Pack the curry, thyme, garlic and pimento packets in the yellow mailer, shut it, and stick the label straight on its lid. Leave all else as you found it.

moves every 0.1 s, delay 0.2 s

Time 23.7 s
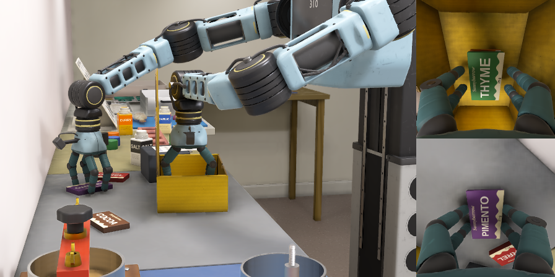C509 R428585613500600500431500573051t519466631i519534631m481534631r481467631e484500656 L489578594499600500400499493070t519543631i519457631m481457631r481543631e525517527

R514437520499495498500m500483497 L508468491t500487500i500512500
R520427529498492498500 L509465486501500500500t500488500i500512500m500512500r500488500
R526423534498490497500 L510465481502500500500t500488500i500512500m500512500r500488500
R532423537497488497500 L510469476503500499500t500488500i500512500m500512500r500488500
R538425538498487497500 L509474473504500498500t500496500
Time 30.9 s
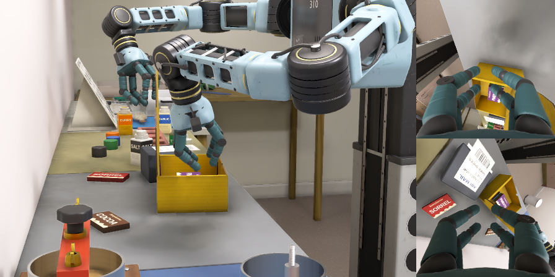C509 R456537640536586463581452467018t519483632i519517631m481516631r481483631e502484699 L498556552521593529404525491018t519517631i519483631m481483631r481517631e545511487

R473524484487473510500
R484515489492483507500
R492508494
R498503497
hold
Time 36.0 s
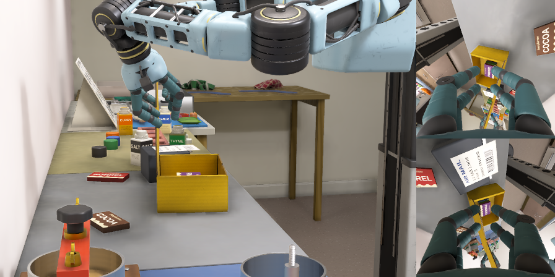C509 R469535639538584462592461506018t519483632i519517631m481516631r481483631e516478694 L478533547533584542408539495018t519517631i519483631m481483631r481517631e530496493

R502499500500500500500
hold
L501500500
R501501500 L501501500
R500507498 L500507503
R500514495 L499514506
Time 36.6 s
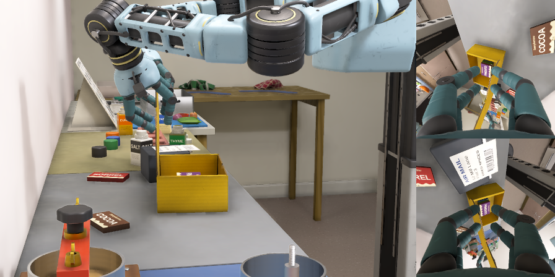C509 R469535639538584462592461506018t519483632i519517631m481516631r481483631e516478694 L476535547533584543408539493018t519517631i519483631m481483631r481517631e529497495

R500520492 L499521509
R500521491t500506500i500495500m500495500r500505500 L499522510t500495500i500505500m500504500r500495500
R501517493 L500517508
R501510496t500506500i500495500m500495500r500505500 L501510505t500495500i500505500m500504500r500495500
R502504498t500507500i500495500m500495500r500505500 Lt500495500i500505500m500504500r500495500
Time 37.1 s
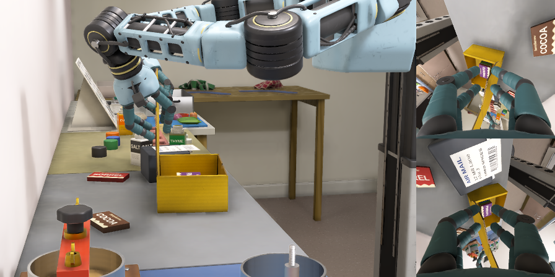C509 R469541637539584462592461506014t519485632i519515631m481515631r481485631e515481692 L475541550533584543408539494014t519515631i519485631m481485631r481515631e528499497

Rt500506500i500495500m500495500r500505500 Lt500495500i500505500m500504500r500495500
Rt500506500i500495500m500495500r500505500 Lt500495500i500505500m500504500r500495500
Ri500495500m500494500r500501500 Lt500495500i500505500m500504500r500495500
Rt500504498i500496498m500495498r500505498 Lt500496500i500505500m500502500r500499500
Rt500512493i500483491m500482490r500518491 Lt500494497i500510495m500510496r500489495
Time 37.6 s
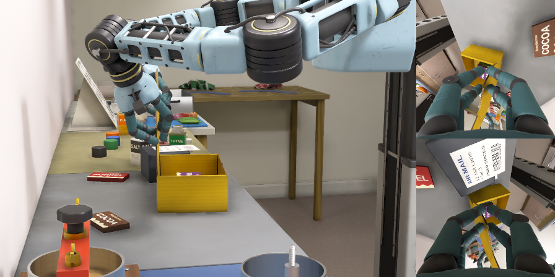C509 R469543636538584462592461506000t519494632i519509631m481509632r481491632e515482692 L475543551533584543408539493000t519507631i519492631m481490631r481509631e528500497

Rt500506496i500491495m500490494r500511495 Lt500492495i500514492m500514493r500485492
Rt500502499i500496498m500496498r500505498 Lt500499498i500504497m500504498r500495497
Ri500497498m500496498r500505498 Lt500499499i500503498r500496498
Rt500502499 Lt500500499i500502498
hold
Rt500502499 L502500500
R501500500i500497499 Li500503499
R502500500 Lt500498500
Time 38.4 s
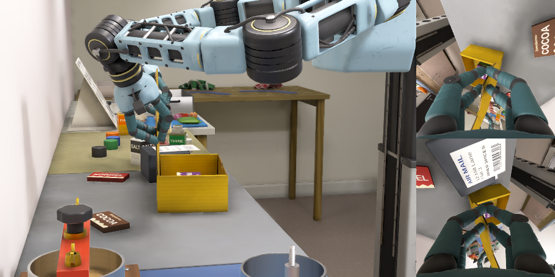C509 R469543636538584462592461506000t519495631i519508630m481508631r481492631e515482692 L475543551533584543408539493000t519507630i519494630m481490631r481507631e528500497

R504500500 L503500500
R507500500501501500500 L506500501
R511500499501502500500 L510500502500498500500
R514500498500504500500 L514500503500496500500e508500490
R518500497500508500500 L518500505500492500500
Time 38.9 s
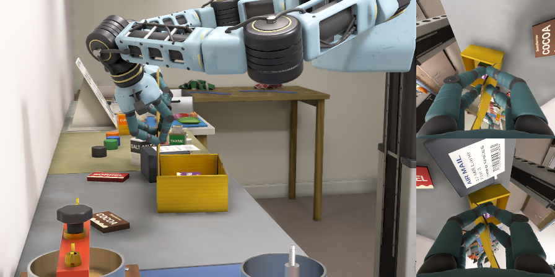C509 R470543636538584462592461505000t519495631i519508631m481509631r481492631e515482693 L476543551532584543408539493000t519507630i519493630m481490631r481507631e529500496

R521499494500513500500 L520500508500487500500
R524499491500521500500 L522499511500480500500
R525499488500528500500e525496527 L523499514500473500500t500494497i500510495m500511495r500489495
R527500485499535500500t500506497i500490495m500487494r500511495e531496530 L525500517500465500500t500484491i500525485m500526485r500475485
R528501481499541500500t499516490i500475484m500473483r500526484e533495529 L525500522501459500500t499476484i500536472m500537472r500463471
